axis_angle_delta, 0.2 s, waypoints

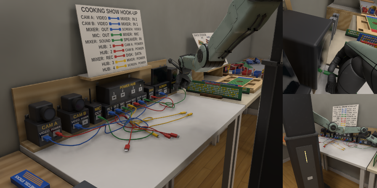R -108 -804 39, 28 -34 -90, -86 -50 -8, 0, tips 17 45 128, 25 65 132, 8 54 76, -14 52 67. Base. Camera 624 500 426, -33 -90 -27, -94 35 -1

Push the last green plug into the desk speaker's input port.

position: 1.1 -1.0 0.3; rotation: -0.91 -0.42 0.00 1.4; gripper: 0.0; thumb: 0.8 2.2 -1.2; index: 0.5 -2.2 -1.7; middle: 0.0 0.0 0.0; ring: 0.0 0.0 0.0
base: 0.0 0.0 0.0
